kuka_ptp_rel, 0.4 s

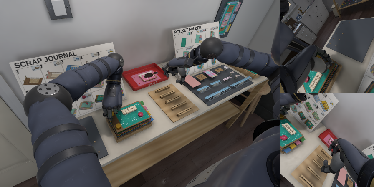R joints 77 63 -66 126 67 -78 46, 488 -214 173, 0 0 -100, 96 26 -1, 24, tips 17 20 106, 17 74 108, 7 44 74, -10 40 66, -22 39 60. L joints 93 9 -106 64 114 -112 -156, 511 90 78, 0 1 -100, 85 -52 0, 0, tips 25 -44 120, 23 -55 124, 6 -61 125, -10 -43 56, -22 -42 51. Torso joints 602. Base. Camera 106 206 598, 61 -39 -69, -50 -86 6

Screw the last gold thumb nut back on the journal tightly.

R: PTP_REL {A1 0.05, A2 -0.18, A3 -0.04, A4 -0.05, A5 -0.06, A6 -0.13, A7 0.08}
R: GRIP(24.0)
L: PTP_REL {A1 0.15, A2 0.47, A3 -0.05, A4 0.11, A5 -0.24, A6 -0.30, A7 -0.23}
L: GRIP(1.6)
L: SET_thumb({thumb_x -0.6, thumb_y 7.6, thumb_z 3.3})
L: SET_index({index_x 0.5, index_y -4.3, index_z 1.5})
L: SET_middle({middle_x -0.1, middle_y -3.0, middle_z 1.5})
SET_base({forward 0.0, left 0.0, turn_left -0.05})
